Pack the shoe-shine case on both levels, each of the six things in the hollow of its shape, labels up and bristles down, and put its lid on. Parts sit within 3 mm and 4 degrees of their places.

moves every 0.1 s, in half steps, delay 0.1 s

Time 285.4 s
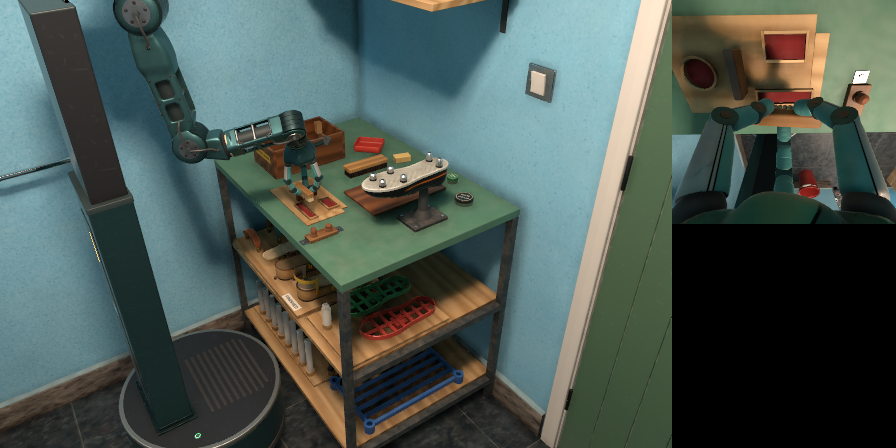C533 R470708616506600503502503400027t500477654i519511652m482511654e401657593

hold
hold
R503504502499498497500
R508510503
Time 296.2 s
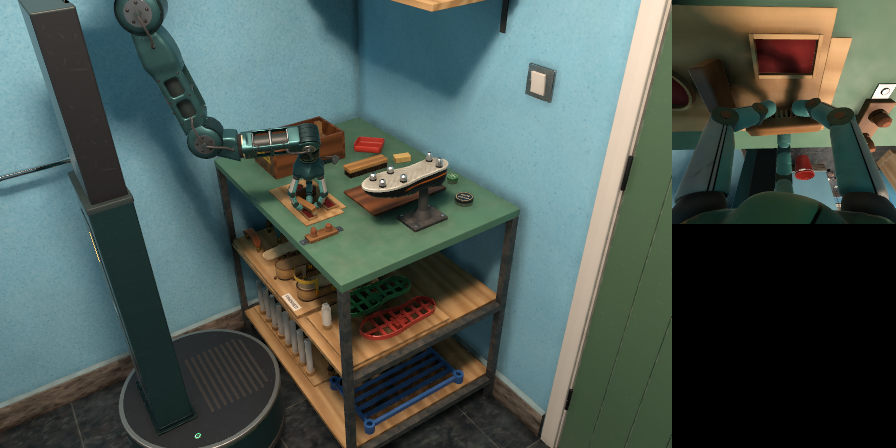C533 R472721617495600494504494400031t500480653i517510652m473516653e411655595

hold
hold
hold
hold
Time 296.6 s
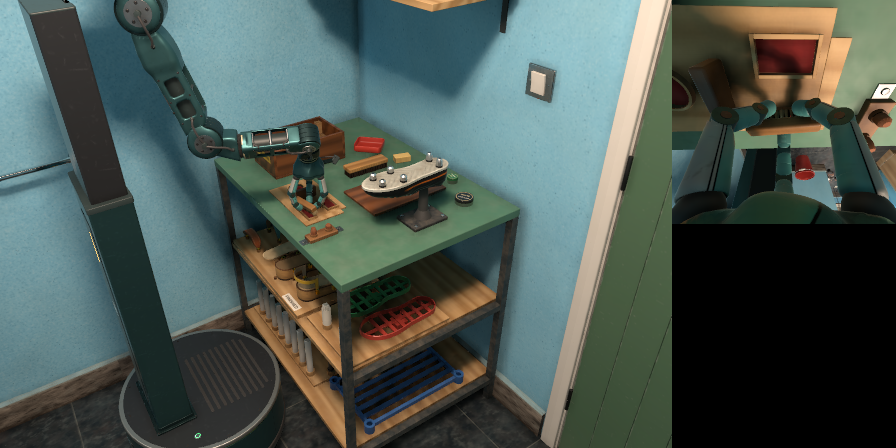C533 R472721617495600494504494400031t500480653i517510652m473516653e411655595

hold
hold
hold
hold
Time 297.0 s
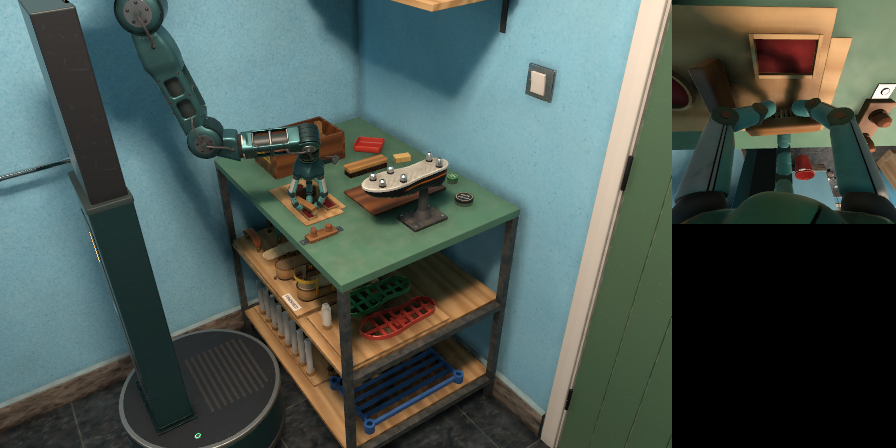C533 R472721617495600494504494400031t500480653i517510652m473516653e411655595

hold
hold
hold
hold
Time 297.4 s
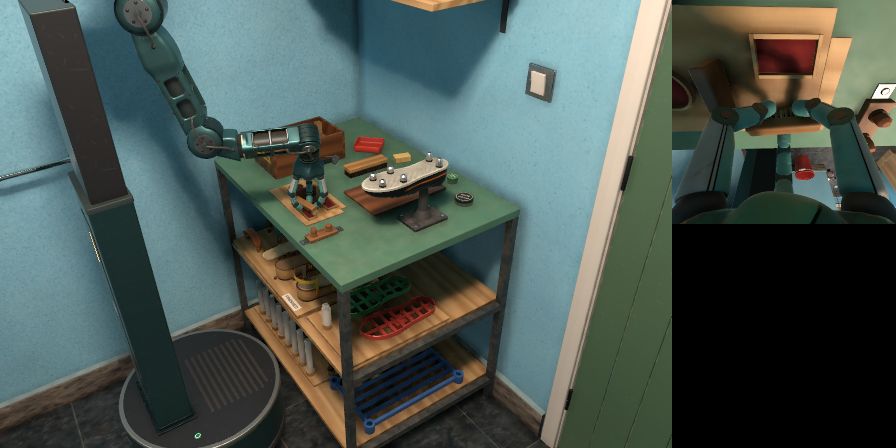C533 R472721617495600494504494400031t500480653i517510652m473516653e411655595

R500498500501500498500
R498498499503500495500
R496496499506500492500
R496494499508500488500
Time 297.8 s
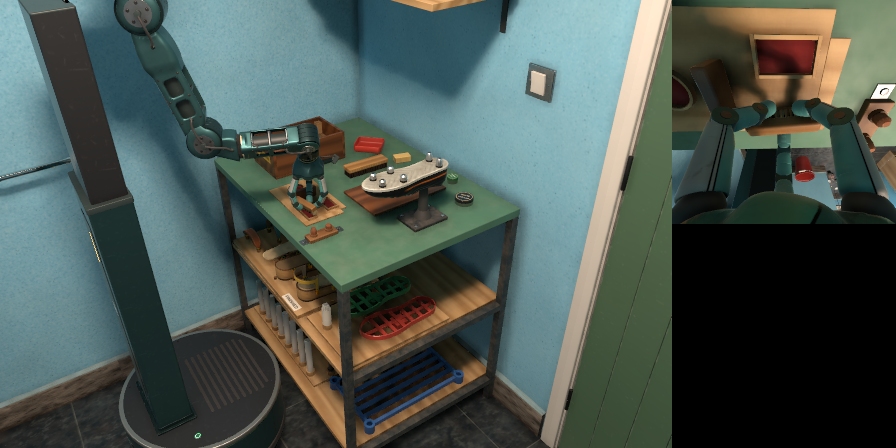C533 R472721617496600495504495400031t500480653i517510652m473516653e409656595

R497492501509500487500
R496494499506500487500
R497494501505500489500
R498496499504500493500
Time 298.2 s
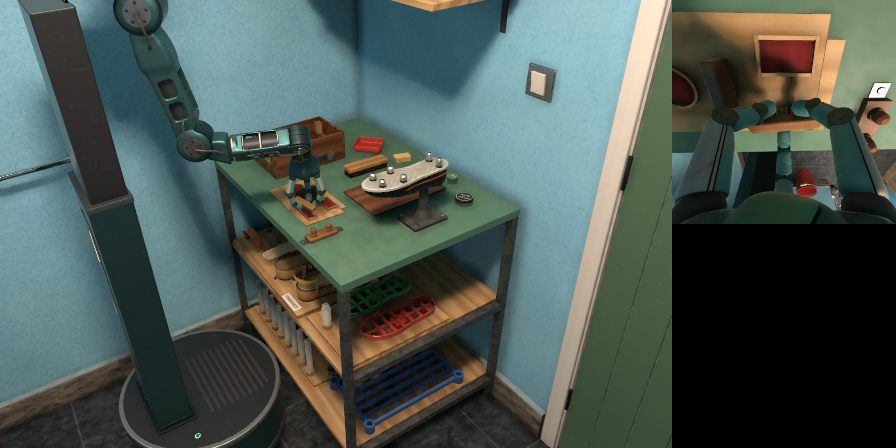C533 R471720617505600500504500400031t500480653i517510652m473516653e403657594

R498498499
hold
R502500501500500500500
hold
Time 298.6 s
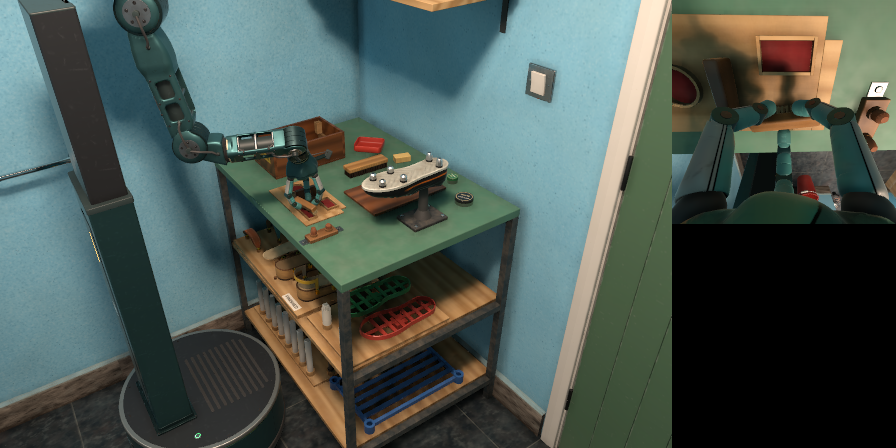C533 R471719617508600502504502400031t500480653i517510652m473516653e401657593

hold
hold
hold
hold
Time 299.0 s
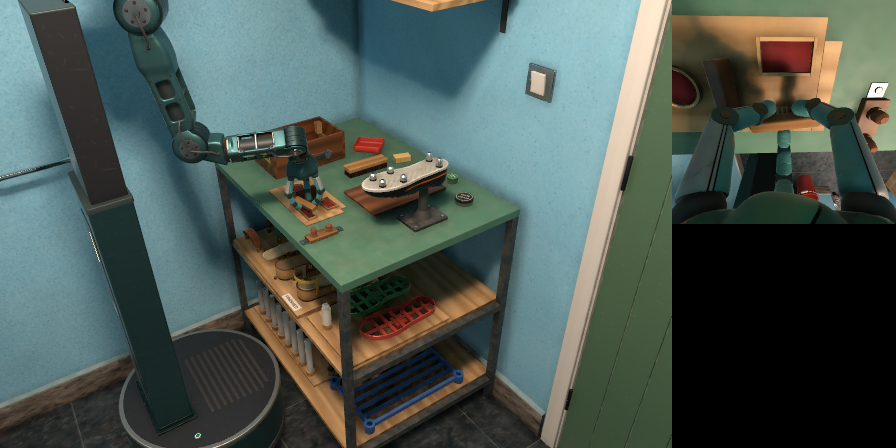C533 R471719617508600502504502400031t500480653i517510652m473516653e401657593

Rt500496500i503502500m505497501
hold
Rt500497500m506497501
Rm507496499
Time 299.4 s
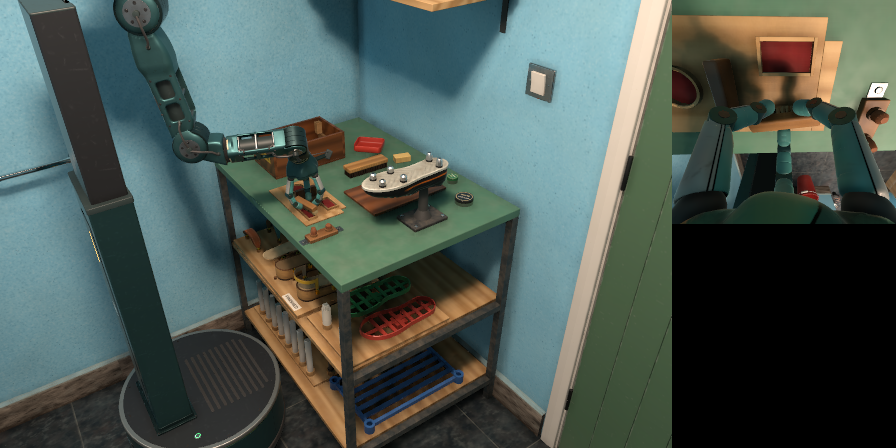C533 R471719617508600502504502400032t500477653i519511652m476514654e401657593

Rm507496499
Rm506496499
Rm509495498
Ri499499500m510494497
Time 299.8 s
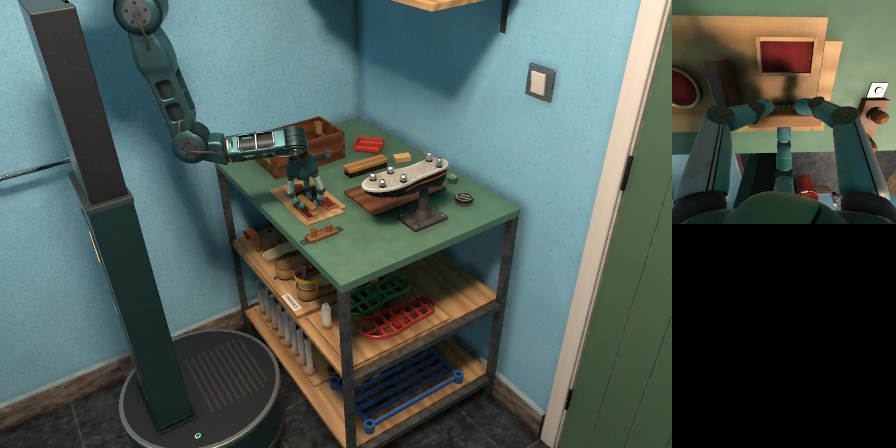C533 R471719617508600502504502400030t500476653i521512653m481511654e401657593

Rt500501499m511494495
Ri497499499m511493495
Rt500502499
Rt500503499i496498498
